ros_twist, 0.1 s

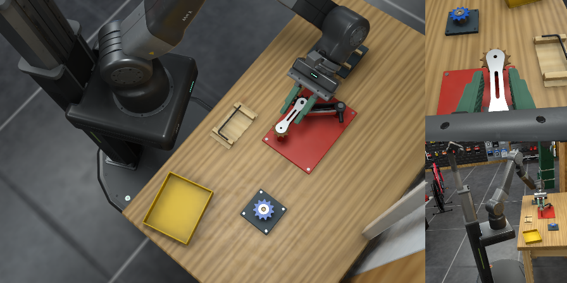R 460 -11 91, -33 -74 -58, -92 40 0, 30. Camera 494 -456 1109, -18 31 -94, 96 28 -9

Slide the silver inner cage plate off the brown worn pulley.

twist: {linear: {x: -0.001, y: 0.008, z: 0.003}, angular: {x: 0.00, y: 0.00, z: 0.00}}
gripper: {position: 0.024}
